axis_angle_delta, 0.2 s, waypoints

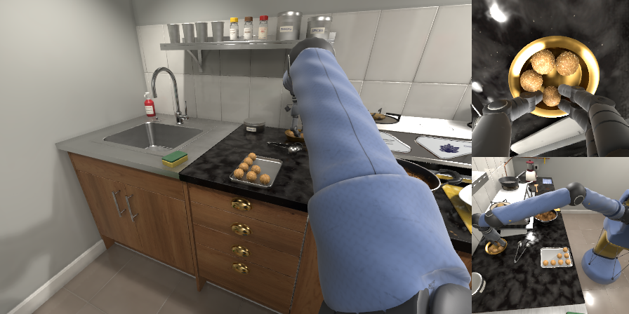R 655 -1050 37, -21 -6 -98, -7 -99 8, 27, tips 0 -25 177, 15 24 178, -15 25 178. Base. Head -43 26. Camera 122 -71 422, 66 -61 -44, -68 -73 0

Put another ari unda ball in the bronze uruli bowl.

position: 0.0 0.0 -0.1; gripper: 3.0; thumb: 0.0 -0.2 0.0; index: 0.0 0.2 0.0; middle: 0.0 0.2 0.0
base: 0.0 0.0 0.0
head: 0.1 0.1
